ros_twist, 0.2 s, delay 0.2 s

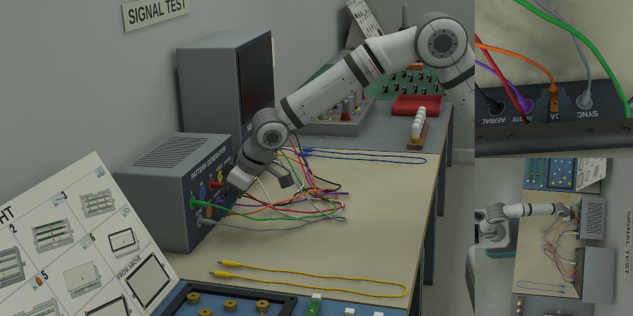R 705 52 59, 51 -7 -86, 14 99 0, 11. Camera 380 1316 631, 21 -92 -33, -98 -20 -7

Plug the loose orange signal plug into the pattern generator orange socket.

twist: {linear: {x: 0.026, y: -0.002, z: 0.001}, angular: {x: 0.00, y: 0.00, z: 0.00}}
gripper: {position: 0.000}
